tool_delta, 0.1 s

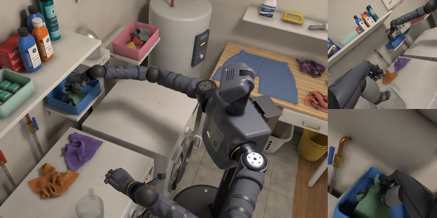R -433 1102 1197, -30 95 -2, -90 -28 33, 6, tips 16 39 122, 21 60 125, 4 60 125, -13 56 122, -28 58 109. L -114 1051 622, -26 93 27, 65 37 -66, 42, tips 15 -18 124, 21 -75 126, 4 -76 126, -13 -76 122, -28 -78 110. Base. Camera 2224, 4 71 70, 100 -6 0

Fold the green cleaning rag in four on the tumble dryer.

R500501495497500500494t500505499i500496498m500498499r500499500l500500500 L500500500500500500499t500500500i500500500m500500500r500500500l500500500 B500500500
